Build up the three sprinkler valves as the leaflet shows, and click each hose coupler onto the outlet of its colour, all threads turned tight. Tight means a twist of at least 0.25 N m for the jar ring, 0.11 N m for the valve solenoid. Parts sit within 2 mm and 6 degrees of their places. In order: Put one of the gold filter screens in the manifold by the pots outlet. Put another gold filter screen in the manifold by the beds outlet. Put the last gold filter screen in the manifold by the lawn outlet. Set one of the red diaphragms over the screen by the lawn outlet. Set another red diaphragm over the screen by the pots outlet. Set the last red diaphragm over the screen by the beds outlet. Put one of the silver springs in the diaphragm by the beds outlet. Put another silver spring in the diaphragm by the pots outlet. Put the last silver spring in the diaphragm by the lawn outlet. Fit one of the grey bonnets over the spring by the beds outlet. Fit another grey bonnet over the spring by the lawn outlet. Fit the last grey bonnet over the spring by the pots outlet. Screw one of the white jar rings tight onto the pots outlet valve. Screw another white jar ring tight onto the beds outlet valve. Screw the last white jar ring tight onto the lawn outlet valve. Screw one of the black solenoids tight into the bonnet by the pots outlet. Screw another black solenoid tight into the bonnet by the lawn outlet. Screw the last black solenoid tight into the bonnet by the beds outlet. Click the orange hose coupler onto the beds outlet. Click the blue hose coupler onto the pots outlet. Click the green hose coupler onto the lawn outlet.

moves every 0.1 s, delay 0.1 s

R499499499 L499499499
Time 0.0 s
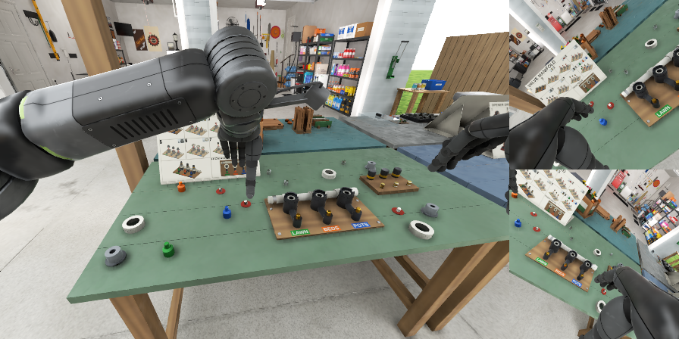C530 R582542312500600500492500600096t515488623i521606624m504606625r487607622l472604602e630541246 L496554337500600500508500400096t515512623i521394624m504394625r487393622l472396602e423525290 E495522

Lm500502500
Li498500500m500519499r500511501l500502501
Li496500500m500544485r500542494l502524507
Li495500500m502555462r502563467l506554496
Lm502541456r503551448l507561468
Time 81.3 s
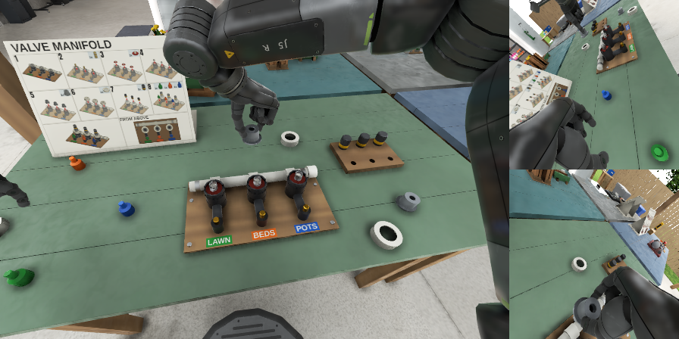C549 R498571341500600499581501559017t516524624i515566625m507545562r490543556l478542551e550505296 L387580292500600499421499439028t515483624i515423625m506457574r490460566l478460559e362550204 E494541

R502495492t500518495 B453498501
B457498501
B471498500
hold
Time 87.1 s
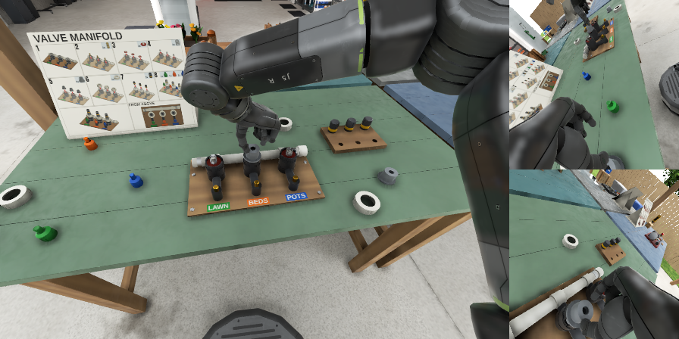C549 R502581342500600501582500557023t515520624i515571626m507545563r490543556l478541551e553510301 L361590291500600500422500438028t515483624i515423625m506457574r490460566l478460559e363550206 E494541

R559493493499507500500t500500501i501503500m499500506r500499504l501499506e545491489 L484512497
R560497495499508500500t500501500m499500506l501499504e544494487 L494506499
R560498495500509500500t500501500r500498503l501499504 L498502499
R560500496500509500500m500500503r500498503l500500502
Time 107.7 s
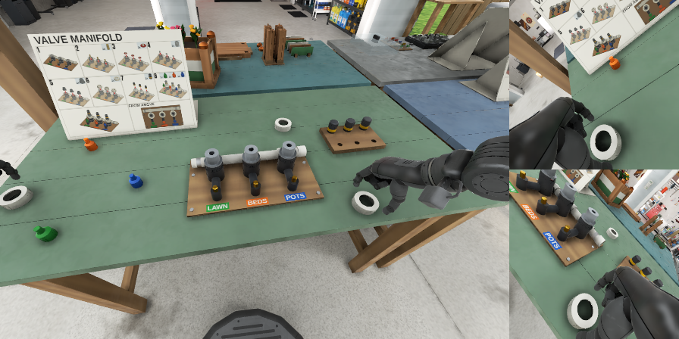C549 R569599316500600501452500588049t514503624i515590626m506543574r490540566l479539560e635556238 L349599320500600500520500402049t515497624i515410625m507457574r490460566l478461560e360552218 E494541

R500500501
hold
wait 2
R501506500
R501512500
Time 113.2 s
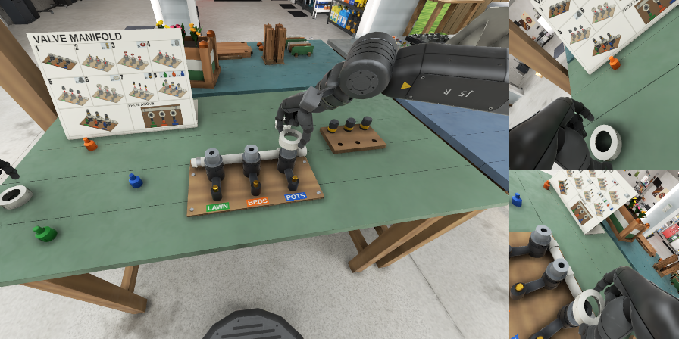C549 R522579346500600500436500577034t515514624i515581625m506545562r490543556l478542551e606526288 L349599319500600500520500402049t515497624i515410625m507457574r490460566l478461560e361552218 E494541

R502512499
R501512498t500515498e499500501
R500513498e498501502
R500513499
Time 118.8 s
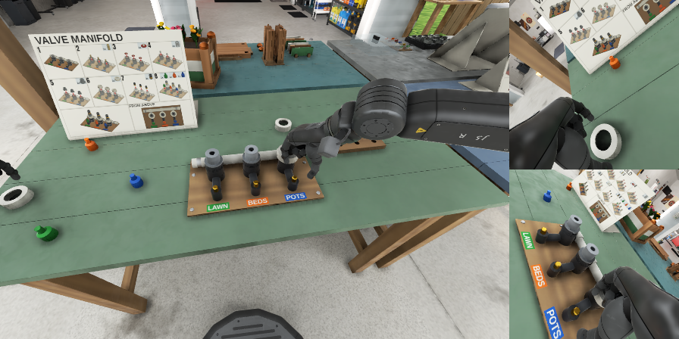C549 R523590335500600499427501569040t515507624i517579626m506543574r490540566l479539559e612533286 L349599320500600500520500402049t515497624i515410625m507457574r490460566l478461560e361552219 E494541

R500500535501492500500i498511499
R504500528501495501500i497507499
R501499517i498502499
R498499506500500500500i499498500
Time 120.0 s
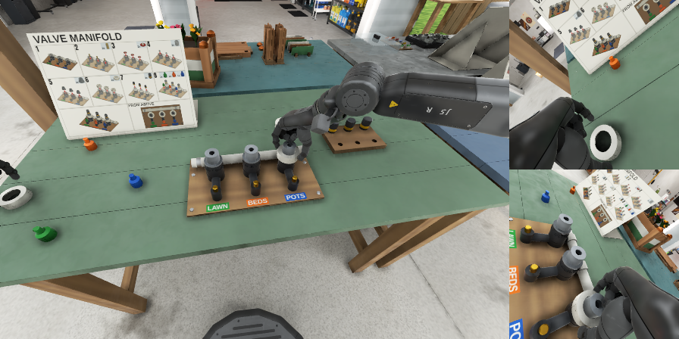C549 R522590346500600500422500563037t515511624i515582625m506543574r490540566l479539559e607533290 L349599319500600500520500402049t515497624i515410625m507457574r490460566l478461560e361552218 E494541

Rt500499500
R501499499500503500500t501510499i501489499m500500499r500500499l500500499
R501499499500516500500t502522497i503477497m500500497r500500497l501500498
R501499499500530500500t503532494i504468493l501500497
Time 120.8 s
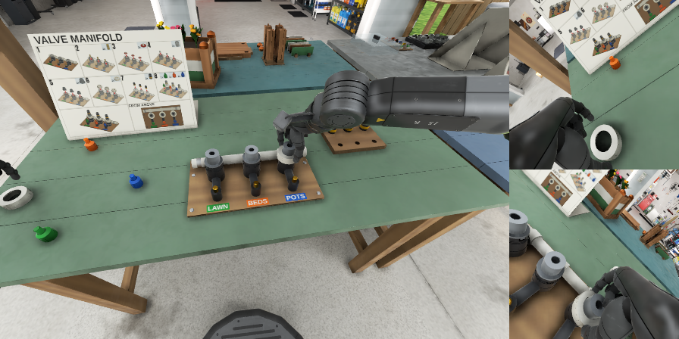C549 R522591346500600500470500595033t509514624i518579626m506543569r491540561l479539555e604530292 L349599320500600500520500402049t515497624i515410625m507457574r490460566l478461560e361552218 E494541

R502499499500533500500t512532492m500500497r500500497l500500498
R502499499500531500500
R501499499500499500500t515531493i499468491m500500497r499501498l500501498
Rt518531493
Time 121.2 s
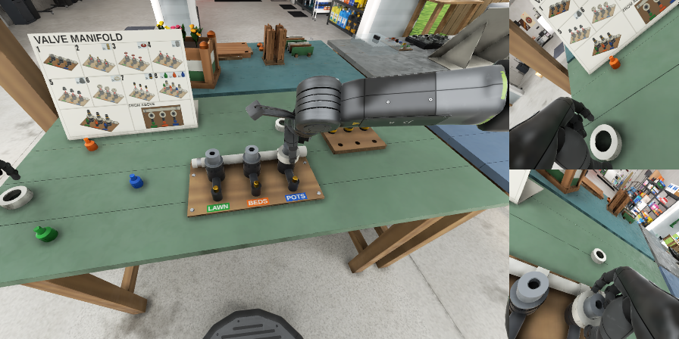C549 R522591346500600500511500599031t506515623i519579626m506543566r491540558l479539553e595527297 L349600319500600500520500402049t515497624i515410625m507457574r490460566l478461560e361552218 E494541

hold
Rm500501499r500501499l500501499
hold
Rt512529493i502472493m500501499
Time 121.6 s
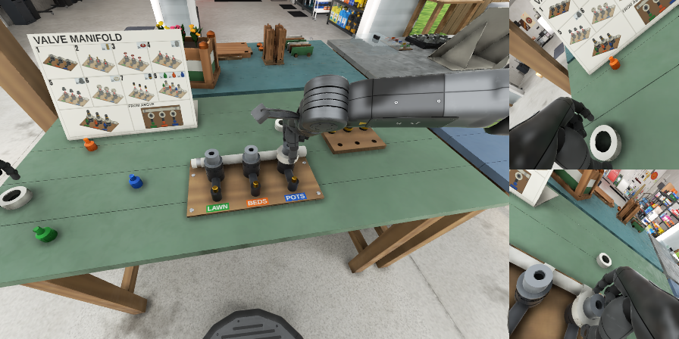C549 R522591346500600500496500600033t511514624i515579625m506544564r490541557l478540552e597528296 L349599319500600500520500402049t515497624i515410625m507457574r490460566l478461560e361552218 E494541

Rt506513499i500487499
Rt500499500i501500500m500499501r500499501l500499501
Rt500499500i500501500m500499501
Rt500498500i500501500
Rt501498500i500501500
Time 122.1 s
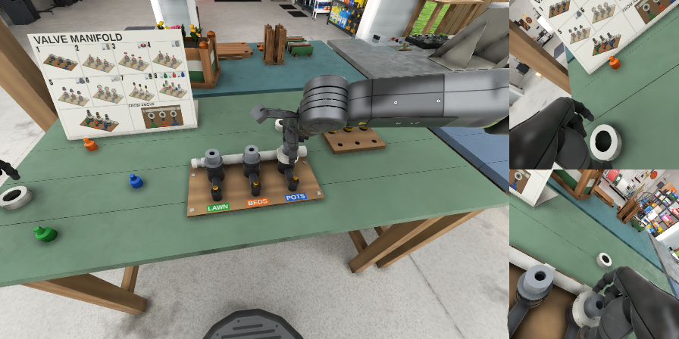C549 R522591346500600500497500600036t511512624i516582626m506544564r490540558l478540552e597528296 L349599319500600500520500402049t515497624i515410625m507457574r490460566l478461560e361552218 E494541

Rt501496500i500503500
Rt502491500i499509500m500500505r500500502l500500502
Rt503492500i499510500m500500506r500501505l501500503
Ri499506500m500500506
Ri500500499m500500506r500499503l501498503
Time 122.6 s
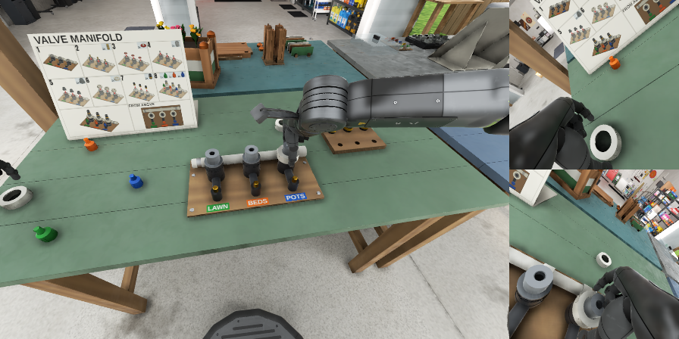C549 R522591346500600500498500600049t513504624i515591626m506543569r490540561l478540555e597528296 L349599320500600500520500402049t515497624i515410625m507457574r490460566l478461560e361552218 E494541

Rt501500500i500498500r500499503l501499503
Ri500499500r500500502
R503494500r500500502
R506488500r500500502l500500501
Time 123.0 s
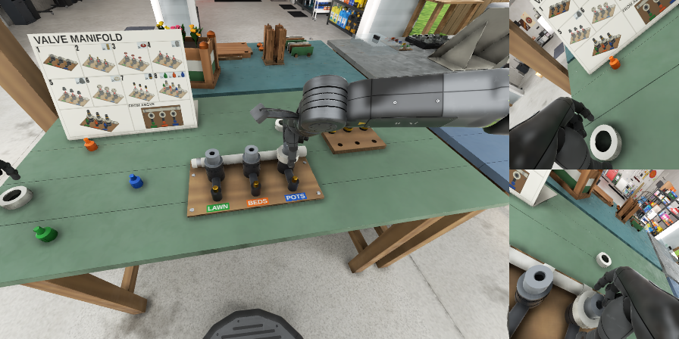C549 R522591346500600500498500600049t515503624i515590625m506543574r490540564l479538558e597528296 L349599320500600500520500402049t515497624i515410625m507457574r490460566l478461560e361552218 E494541

R516486503l500500501
R529491508500499500500l500500501
R533496521
R527499536500498500500e507504496
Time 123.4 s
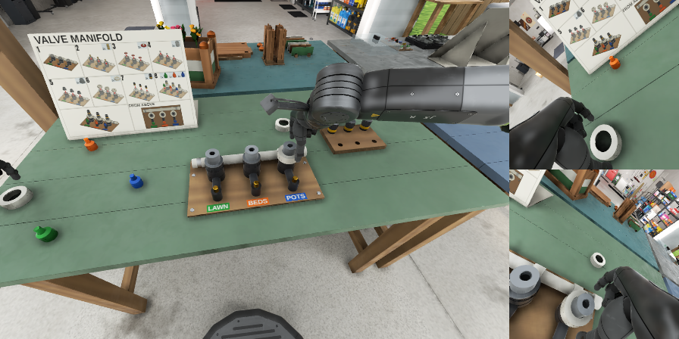C549 R530586349500600500497500600049t515503624i515590625m506543574r490540566l479539559e604529292 L349599320500600500520500402049t515497624i515410625m507457574r490460566l478461560e361552218 E494541

R515501546500498500500
R505501550
R497505550501498500500
R492509548
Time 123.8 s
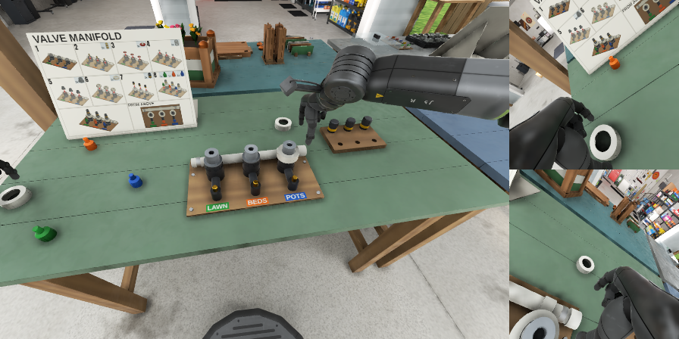C549 R535586365500600499495501600049t515503624i515590625m506543574r490540566l479539559e601529294 L349599319500600500520500402049t515497624i515410625m507457574r490460566l478461560e361552218 E494541

R488513547501498500500
R486515546
R485516543
R485516538501499500500
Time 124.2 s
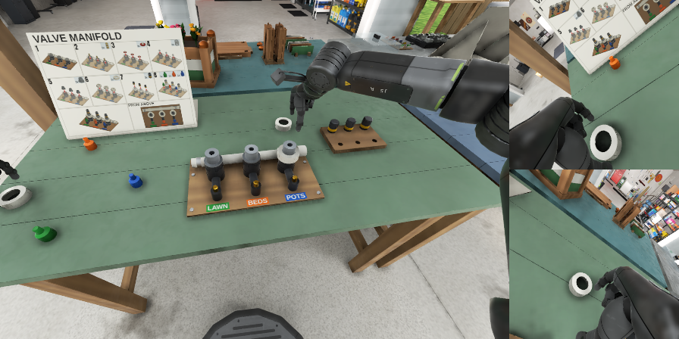C549 R531592385500600499493501600049t515503624i515590625m506543574r490540566l479539559e588535303 L349599319500600500520500402049t515497624i515410625m507457574r490460566l478461560e361552218 E494541

R488515527
R493513516
R497508508
hold
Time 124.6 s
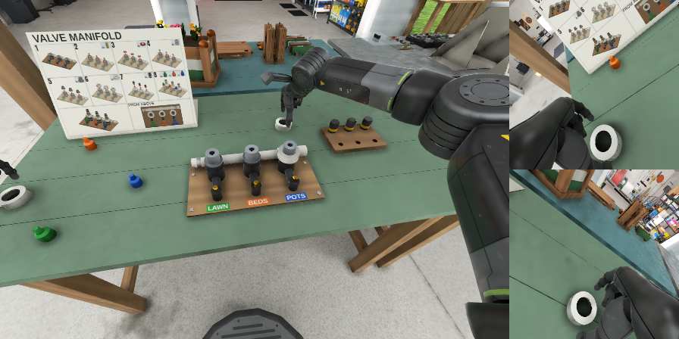C549 R526598397500600500492500600049t515503624i515590625m506543574r490540566l479539559e575542309 L349599319500600500520500402049t515497624i515410625m507457574r490460566l478461560e361552217 E494541

hold
hold
hold
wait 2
R500499499
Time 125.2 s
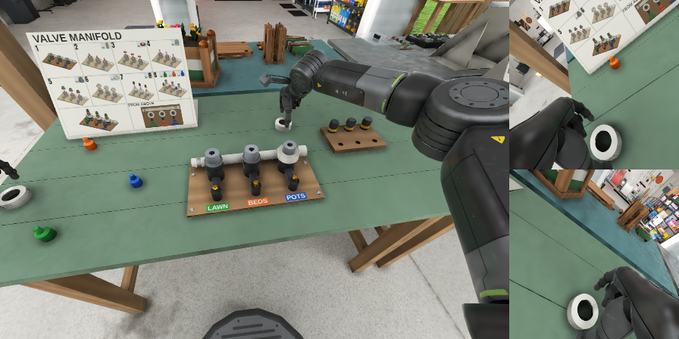C549 R526599398500600500492500600049t515503624i515590625m506543574r490540566l479539559e574542309 L349599319500600500520500402049t515497624i515410625m507457574r490460566l478461560e361552217 E494541

hold
hold
hold
R502505499500499501500
R502511499499498501500
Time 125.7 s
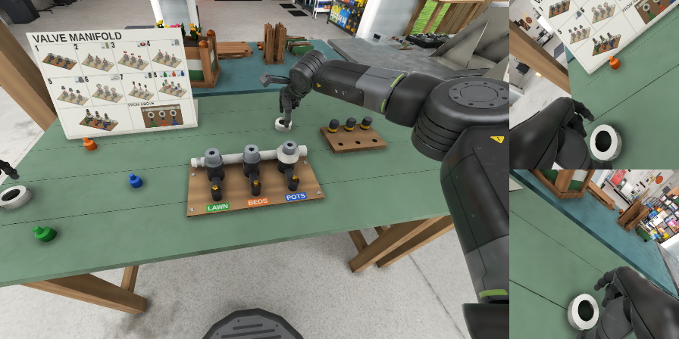C549 R525600398500600500491500600049t515503624i515590625m506543574r490540566l479539559e574542309 L349599319500600500520500402049t515497624i515410625m507457574r490460566l478461560e361552217 E494541

R502515499
R501512499500499500500
R501507499
hold
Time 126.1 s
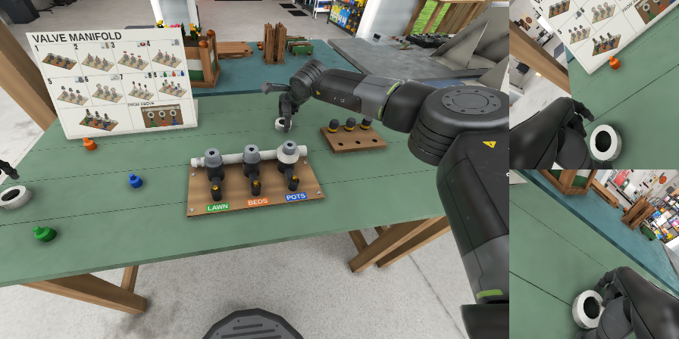C549 R526605398499600499490501599049t515503624i515590625m506543574r490540566l479539559e574545310 L349599319500600500520500402049t515497624i515410625m507457574r490460566l478461560e361552217 E494541

hold
R501499499t500504500i500497500
Rt500506500i500495500
Rt500506500
Rt500505500i500495500
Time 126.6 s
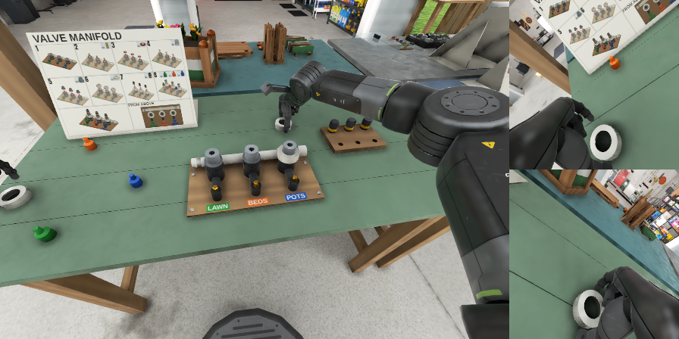C549 R526605398499600499490500599042t515508624i515586625m506543574r490540566l479539559e574545310 L349599319500600500520500402049t515497624i515410625m507457574r490460566l478461560e361552217 E494541

Rt500505500i500495500
Rt500505500i500495500
Ri500495500
Rt501500500i500499500
Rt501505500i501494500m500500499r500501499l500501500
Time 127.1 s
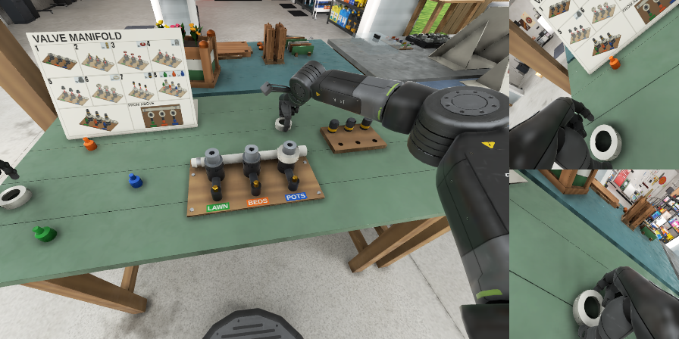C549 R526605398499600499490500599036t515512624i515581625m506543574r490540566l479539559e574545310 L349599319500600500520500402049t515497624i515410625m507457574r490460566l478461560e361552217 E494541

Rt501511499i501489499m500500497r500500497l500501498
R501497498t500515499i501486499l501500497
R500491496500499500500i501487498m500500497r500500497l501500497
R497482492500497500500t500516498i501485498m500500497r500500497l501500498
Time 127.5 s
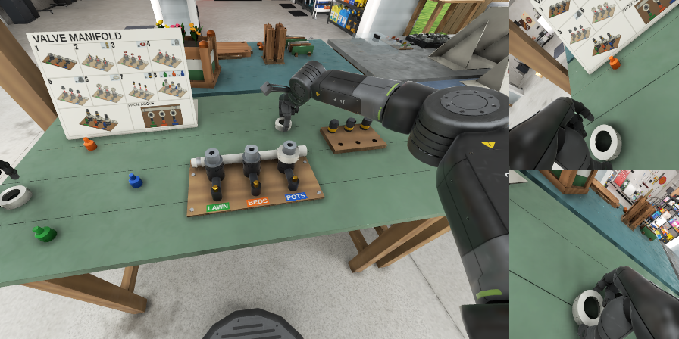C549 R526605398500600499490501599034t515513624i515580626m506543571r491540563l479539557e575544309 L349599319500600500520500402049t515497624i515410625m507457574r490460566l478461560e361552217 E494541

R492474481500492500500i501484498m500500497r500500497l500500498e511481494
R487470470500488500500m500500497r500500497l500500498
R484466463500485500500
R481466459500482500500t501515498m500500497r499500497l500501498
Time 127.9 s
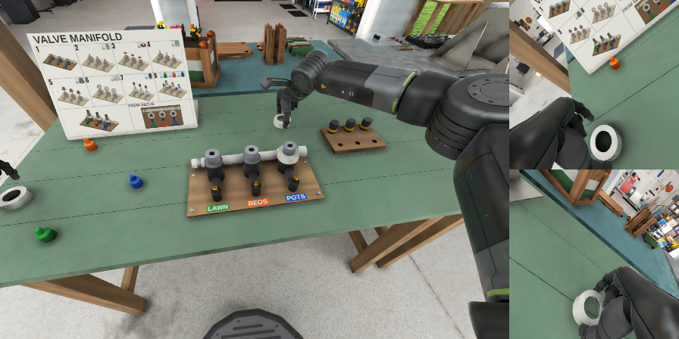C549 R521595389500600500477500597034t515513624i515580625m506544567r491540560l479539554e581537306 L349599319500600500520500402049t515497624i515410625m507457574r490460566l478461560e361552218 E494541

R480466458500481500500
R480469457500481500500m500500497r500501498l500501498
R480473456500480500500
R479478454499480500500
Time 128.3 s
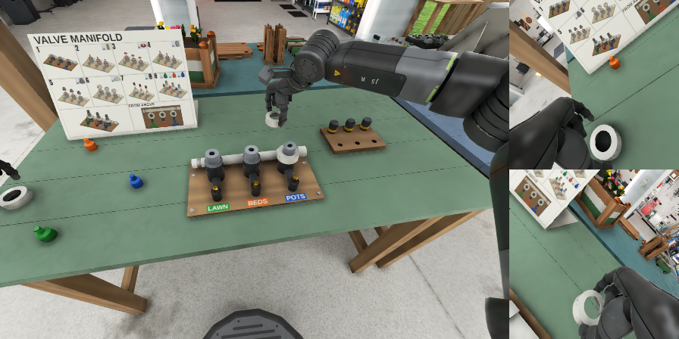C549 R513582372500600501453500588034t515513624i515580625m506544564r490540557l479540552e588531302 L349600319500600500520500402049t515497624i515410625m507457574r490460566l478461560e361552218 E494541

R477485452499481500500m500501499r499501499l500501499
R476491450499482501500
R477495451500483501500e504495496
R480498456500486501500r500502499
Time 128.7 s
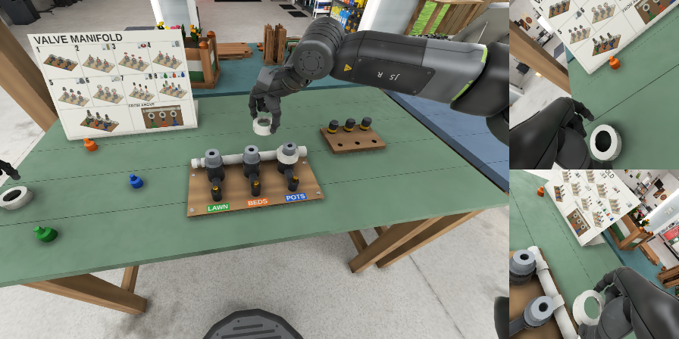C549 R503577353500600500431500572034t515513624i515580625m506544563r490541556l478541551e591529300 L349600319500600500520500402049t515497624i515410625m507457574r490460566l478461560e361552218 E494541

R487505470499491500500
R493510484499495500500
R498508494
hold
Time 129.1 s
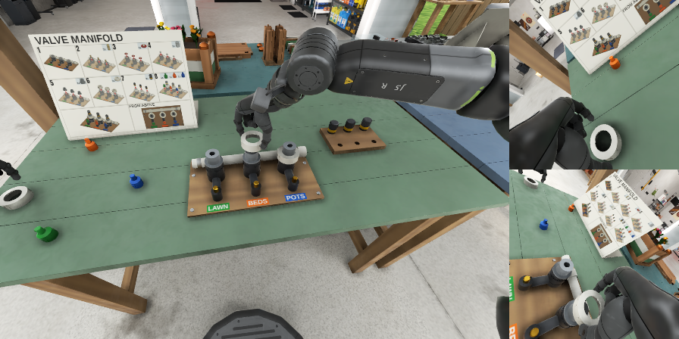C549 R498579343500600500423500564034t515513624i515580625m506544563r490543556l478541551e591529301 L349600320500600500520500402049t515497624i515410625m507457574r490460566l478461560e361552218 E494541

R501499499
hold
hold
R501504499499499500500 L501505498
R501509499 L501511498
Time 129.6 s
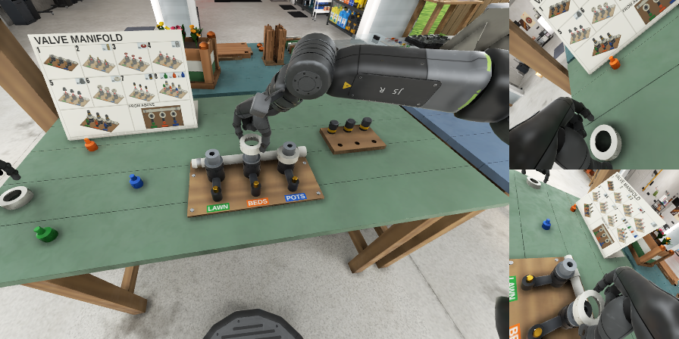C549 R497579342500600500423500563034t515513624i515580625m506544563r490543556l478541551e591530301 L349600320500600500520500402049t515497624i515410625m507457574r490460566l478461560e361552218 E494541

R501512499499500500500 L501513498
R501513499 L501511499
R501514499 L501506499
R501513499
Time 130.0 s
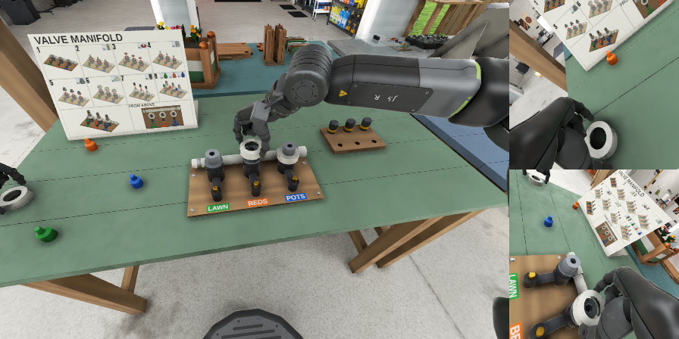C549 R497585342500600499422501563034t515513624i515580625m506545563r490543556l478541551e591533302 L349605319500600500520500402049t515497624i515410625m507457574r490460566l478461560e361552218 E494541

R501510499
R501508499500503501500
R501505499500517500500e497501502
R501501499500532500500e488497505
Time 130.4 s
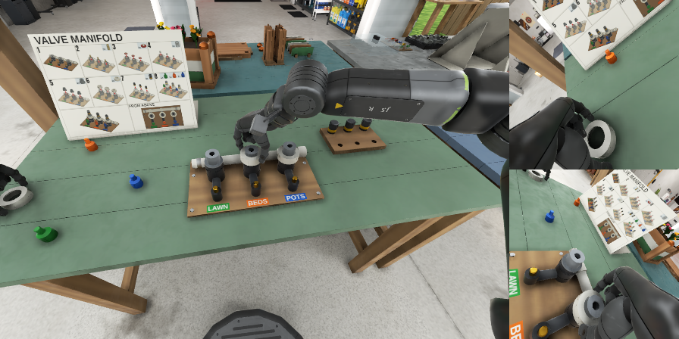C549 R497589342500600498423501564034t515513624i515580625m506544563r490543556l478541551e591534302 L349605319500600500520500402049t515497624i515410625m507457574r490460566l478461560e361552218 E494541

R501500499500542500500 L501499499
R501500499500546500500
R501500499500548500500
R501500499501547500500
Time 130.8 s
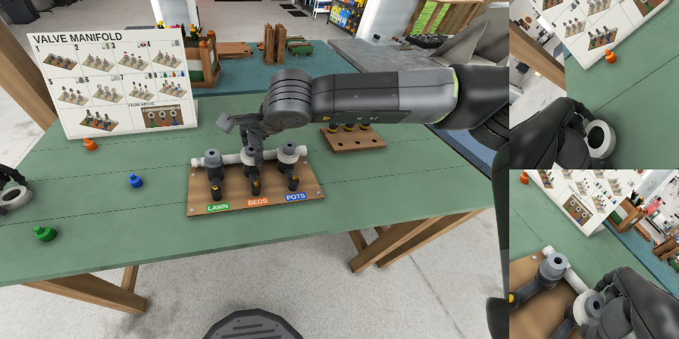C549 R497589342499600498466501594034t514514624i515580625m506544563r490543556l478541551e585531304 L349605319500600500520500402049t515497624i515410625m507457574r490460566l478461560e361552217 E494541

R501500499501533499500
hold
hold
hold
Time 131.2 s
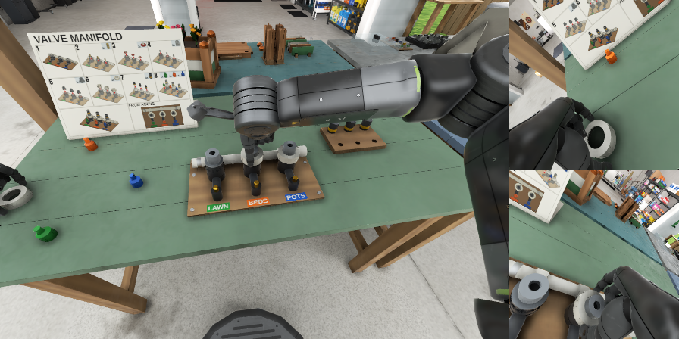C549 R497589342499600500511500599034t513514624i515580625m506544563r490543556l478541551e574529307 L349605319500600500520500402049t515497624i515410625m507457574r490460566l478461560e361552217 E494541

R501500495500500499500t502509499i501490499
R503500490t500502500i500498500
R513500484500497499500t499498500i499500500
R523500479500494499500t499496500i500498500
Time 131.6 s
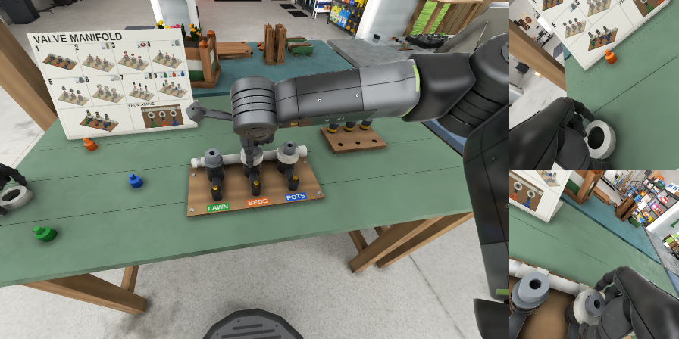C549 R498589341499600500511500599034t515516624i515584625m506544563r490543556l478541551e574528307 L349605319500600500520500402049t515497624i515410625m507457574r490460566l478461560e361552217 E494541

R522500472500492500500t499495500i500495500
R512499467499491500500t500496500i501494500
R495499468499491500500t501495500i502496500m500499503r500498502l500499501
R482499474500491500500i503496501m500500506r500499504l500499503
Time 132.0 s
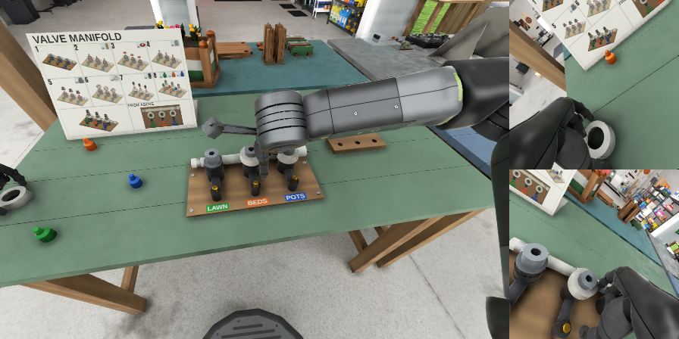C549 R504589330500600500500500600040t514511624i513587625m506544563r490543556l478541551e582528304 L349605319500600500520500402049t515497624i515410625m507457574r490460566l478461560e360552217 E494541

R473499486500491500500m500500506r500497505l501497504
R469500500500490500500m500500506r500499506l501499506
R475500515499490500500i502506500m500500505l500500504
R485500526499491500500i501508500m500500504r500500504l500500503
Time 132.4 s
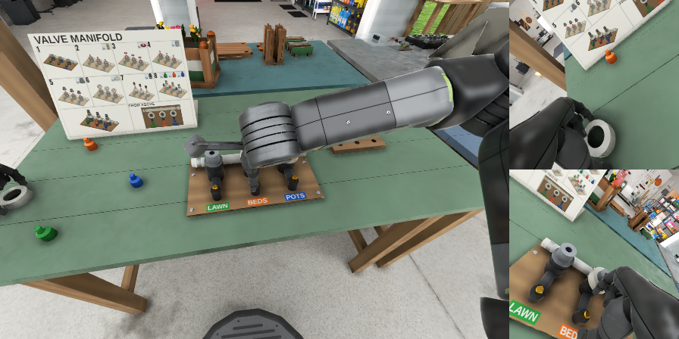C549 R496589326500600501490499600039t514508624i515580626m506544570r490540561l479539555e577527306 L349605319500600500520500402049t515497624i515410625m507457574r490460566l478461560e361552218 E494541

R501499532500492501500i500508500m500500503l500500502
R514500531500492501500i499508499r500500502e518505496
R527499524500492500500i499506499l501500501
R534499512501492500500
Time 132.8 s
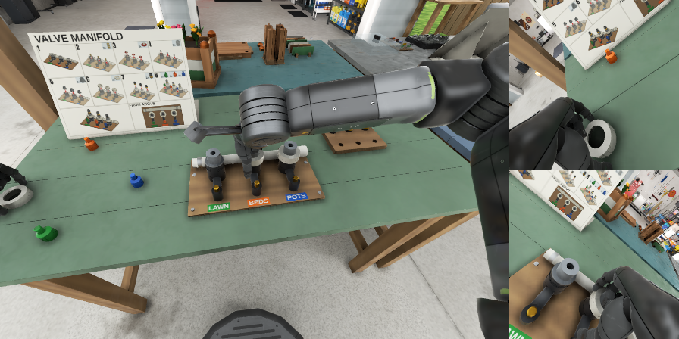C549 R494590336500600500478500597044t515507624i518588626m506544574r490540565l478539559e579530306 L349605319500600500520500402049t515497624i515410625m507457574r490460566l478461560e361552217 E494541

R535499497501492500500i498498500
R531499485500492500500i498495500
R520499475500492500500i498492501
R507499468500492500500i499490501
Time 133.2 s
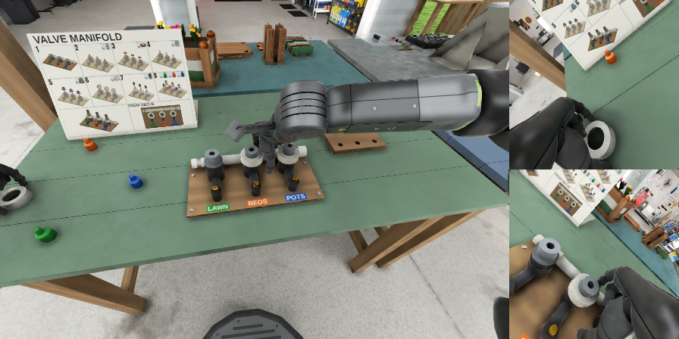C549 R506590337500600500467500594047t515507624i515595624m506544574r490540566l479539559e593532300 L349605319500600500520500402049t515497624i515410625m507457574r490460566l478461560e361552217 E494541

R491498469500491500500i502489501
R478498476500490500500i503491501
R470499490500489500500i503498501
R470500505500490500500i502503501e478497511
